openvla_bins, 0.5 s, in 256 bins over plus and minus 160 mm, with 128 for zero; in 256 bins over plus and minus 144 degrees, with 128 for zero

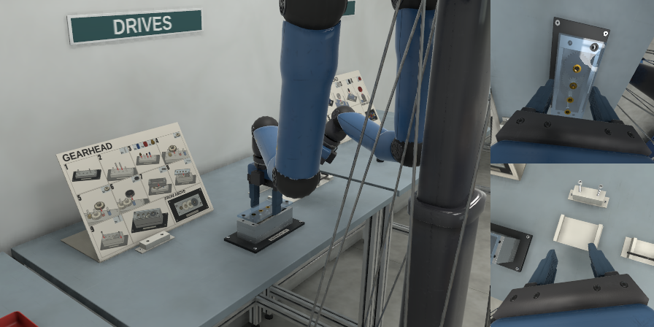R 195 35 1649, -48 78 41, 25 -32 91, 60. L 58 121 1446, 1 95 33, 76 21 -62, 67. Base. Camera 677, -1 -94 -33

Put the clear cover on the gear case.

128 128 128 128 128 128 162 128 133 130 128 128 128 156 128 128 128
